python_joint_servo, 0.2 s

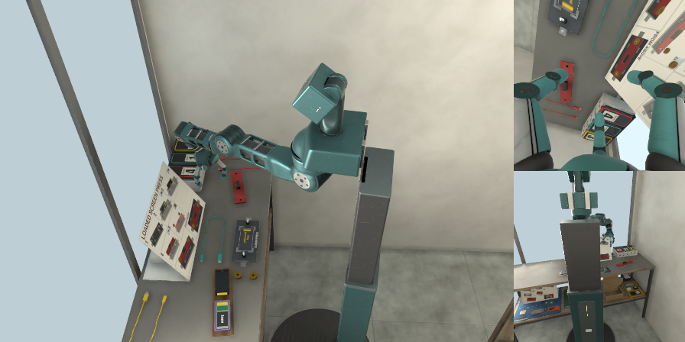R joints 25 76 3 -21 -114 -34, 544 -257 240, -1 0 -100, 99 10 -1, 99, tips 0 -62 153, 48 28 153, -48 28 153. Torso joints 823. Base. Camera -71 1085 1646, 21 -69 -69, -97 -24 -5
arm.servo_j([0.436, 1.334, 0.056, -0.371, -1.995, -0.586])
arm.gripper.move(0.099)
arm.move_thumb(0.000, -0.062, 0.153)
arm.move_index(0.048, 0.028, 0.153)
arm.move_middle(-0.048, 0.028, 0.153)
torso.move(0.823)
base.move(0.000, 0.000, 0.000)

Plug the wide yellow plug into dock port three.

arm.servo_j([0.422, 1.320, 0.095, -0.376, -2.006, -0.617])
arm.gripper.move(0.081)
arm.move_thumb(0.000, -0.054, 0.153)
arm.move_index(0.038, 0.022, 0.153)
arm.move_middle(-0.038, 0.022, 0.153)
